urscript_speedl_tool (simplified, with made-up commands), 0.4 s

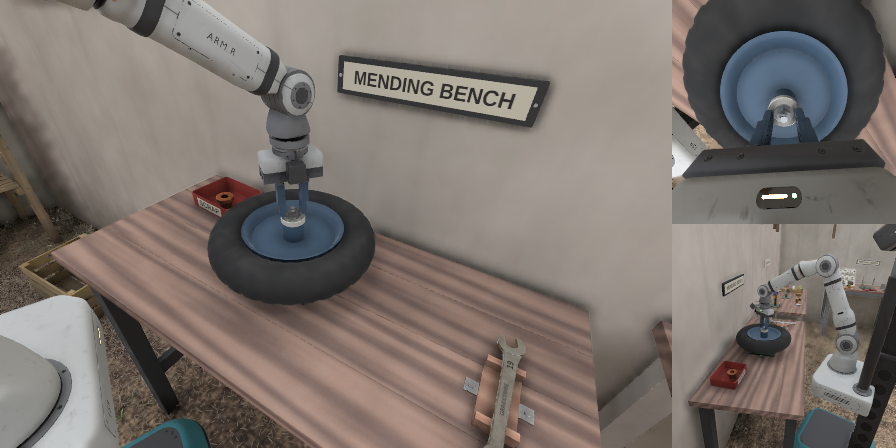R -73 343 538, 0 100 0, 93 0 38, 31. Base. Camera 507, 2 58 82, 100 -4 0

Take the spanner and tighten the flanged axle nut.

speedl(in_tool([-0.002, 0.001, -0.030, 0.00, 0.00, 0.00]), a=5)
rq_move(181)
set_base([0.000, 0.000, 0.000])
